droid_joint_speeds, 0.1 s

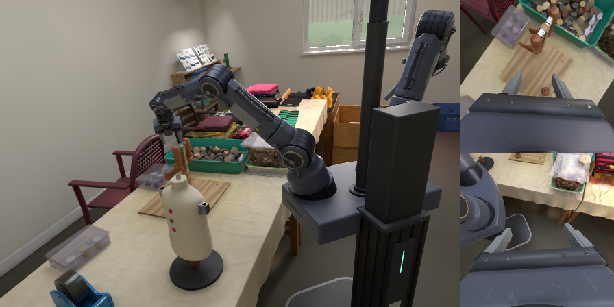R joints 111 -2 53 103 25 90 47, 281 -382 407, 23 65 -73, 94 -34 0, 110. L joints 47 29 10 66 4 55 123, 523 571 347, 48 -9 -87, -17 -99 0, 62. Torso joints 584. Base. Camera -765 636 816, 88 -22 -41, -29 -95 -11

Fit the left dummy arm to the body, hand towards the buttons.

[0.00, 0.00, 0.00, 0.00, 0.00, 0.00, 0.00, 0.00, -0.38, 0.68, -0.10, -0.98, -0.14, 0.33, 0.19, 0.43, 0.000, 0.000, 0.000, 0.00]
